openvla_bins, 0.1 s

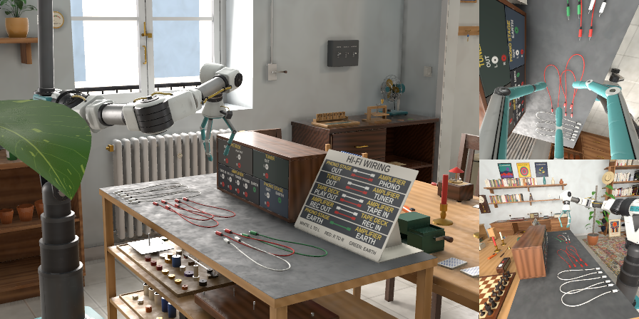R -88 -22 2329, 0 91 42, -98 8 -17, 65, tips 0 -37 200, 34 20 200, -34 20 200. Base. Camera 700, 0 -98 -20

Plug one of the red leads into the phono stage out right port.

134 147 117 131 110 126 62 128 132 128 125 126 128 131 126 128 128 128 128
